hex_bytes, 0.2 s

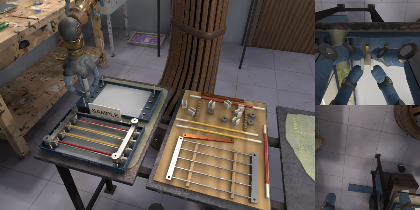R -420 493 1440, 0 100 0, 63 0 -77, 195, tips 0 -110 179, 109 0 179, 0 109 179, -109 0 179. L -321 651 857, 0 100 0, -47 0 88, 28, tips 0 23 178, 24 0 178, 0 -25 178, -24 -1 178. Camera 730, 0 65 76, 100 1 0

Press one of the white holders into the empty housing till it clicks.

8008008008008008000008008008008008008008008008008008008007FC7FF8D18037F87FFEF980080C80080D8008018008008007F37FF80D
